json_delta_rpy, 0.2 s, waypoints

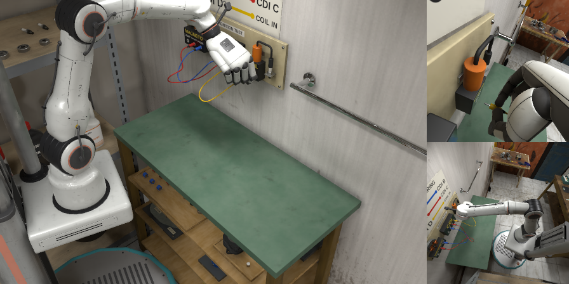R 670 121 284, 26 11 -96, 27 -96 -4, 0, tips 24 53 155, 26 77 157, 9 64 89, -14 60 80, -31 59 72. Base. Camera 67 -999 1049, 31 71 -63, 91 -41 -2

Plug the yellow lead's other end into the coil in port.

{"arm": {"position": {"x": 5.3, "y": 1.8, "z": 0.1}, "rotation": {"roll": -0.1, "pitch": 0.3, "yaw": 0.5}, "thumb": {"thumb_x": 4.7, "thumb_y": 26.0, "thumb_z": -15.6}, "index": {"index_x": 5.6, "index_y": -25.3, "index_z": -17.3}, "middle": {"middle_x": 0.0, "middle_y": 0.0, "middle_z": -0.1}, "ring": {"ring_x": -0.2, "ring_y": 0.5, "ring_z": 0.4}, "little": {"little_x": 0.5, "little_y": 0.0, "little_z": 0.4}}}
